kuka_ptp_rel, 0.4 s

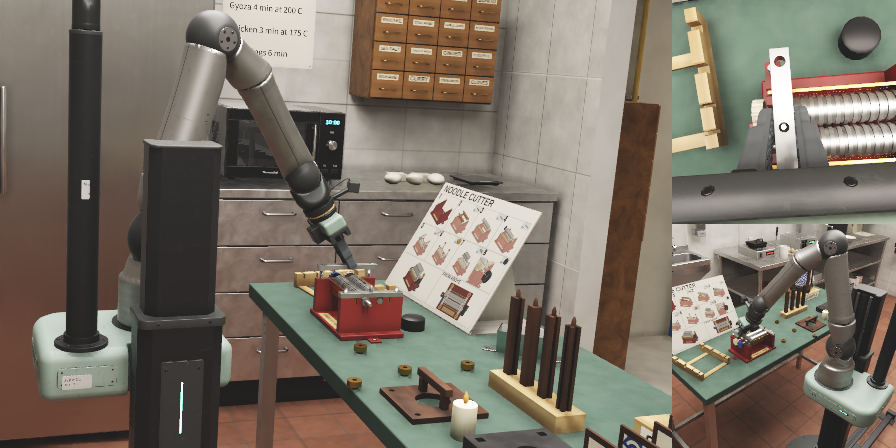R joints 78 9 10 134 -66 15 -95, 158 -439 974, -1 -54 -84, -100 4 -1, 16. Torso joints 509. Camera -1562 329 1407, 90 -38 -18, -38 -92 7

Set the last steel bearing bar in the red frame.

PTP_REL {A1 -0.98, A2 0.33, A3 -0.39, A4 -0.17, A5 -1.76, A6 0.50, A7 2.33}
GRIP(0.3)
